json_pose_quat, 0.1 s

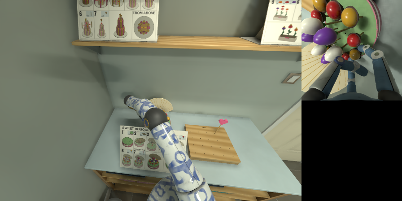R 625 256 953, 28 -46 -84, 21 88 -42, 36, tips 0 28 103, 24 12 151, -20 10 150. Base. Camera 25 162 1628, 76 10 -64, 12 -99 0
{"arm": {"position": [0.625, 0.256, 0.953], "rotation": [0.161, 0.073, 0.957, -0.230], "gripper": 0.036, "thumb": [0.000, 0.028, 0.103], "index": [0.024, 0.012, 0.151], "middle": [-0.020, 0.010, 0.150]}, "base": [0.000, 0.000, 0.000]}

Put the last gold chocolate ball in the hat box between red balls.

{"arm": {"position": [0.625, 0.256, 0.954], "gripper": 0.038, "thumb": [0.000, 0.029, 0.103], "index": [0.032, 0.016, 0.152], "middle": [-0.026, 0.013, 0.150]}}
